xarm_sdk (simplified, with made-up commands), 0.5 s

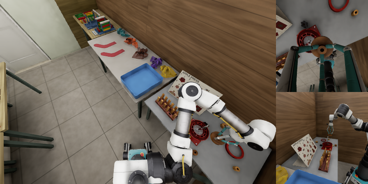R 187 -607 256, 0 -1 -100, -92 38 0, 27, tips 0 -19 198, 17 10 199, -17 10 199. Base. Camera 115 -12 1049, 52 -1 -85, -3 -100 -1
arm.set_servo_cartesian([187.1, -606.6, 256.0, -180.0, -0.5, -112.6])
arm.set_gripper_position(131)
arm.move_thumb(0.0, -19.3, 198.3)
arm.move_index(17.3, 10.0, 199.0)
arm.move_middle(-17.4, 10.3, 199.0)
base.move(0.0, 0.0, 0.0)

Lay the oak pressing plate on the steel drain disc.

arm.set_servo_cartesian([276.0, -575.9, 285.2, -179.9, -0.2, -112.5])
arm.set_gripper_position(59)
arm.move_thumb(0.0, -3.2, 193.2)
arm.move_index(-7.7, -3.0, 189.0)
arm.move_middle(6.3, -3.2, 188.8)
base.move(0.0, 0.1, 0.0)
